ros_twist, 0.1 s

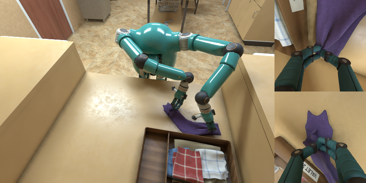R 425 216 31, 39 -19 -90, -61 67 -41, 0, tips 0 -3 142, 12 1 144, -12 3 144. L 550 431 61, 22 44 -87, -94 -13 -30, 0, tips 0 6 143, 12 -6 145, -12 -6 144. Base. Camera 1010 120 878, -62 -17 -77, -22 98 -5

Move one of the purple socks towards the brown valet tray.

right_twist: {linear: {x: 0.000, y: 0.000, z: 0.000}, angular: {x: 0.00, y: 0.00, z: 0.00}}
right_gripper: {position: 0.000}
right_thumb: {thumb_x: 0.000, thumb_y: 0.000, thumb_z: 0.000}
right_index: {index_x: 0.000, index_y: 0.000, index_z: 0.000}
right_middle: {middle_x: 0.000, middle_y: 0.000, middle_z: 0.000}
left_twist: {linear: {x: 0.000, y: 0.000, z: 0.000}, angular: {x: 0.00, y: 0.00, z: 0.00}}
left_gripper: {position: 0.000}
left_thumb: {thumb_x: 0.000, thumb_y: 0.000, thumb_z: 0.000}
left_index: {index_x: 0.000, index_y: 0.000, index_z: 0.000}
left_middle: {middle_x: 0.000, middle_y: 0.000, middle_z: 0.000}
cmd_vel: {linear: {x: 0.000, y: 0.000}, angular: {z: 0.00}}
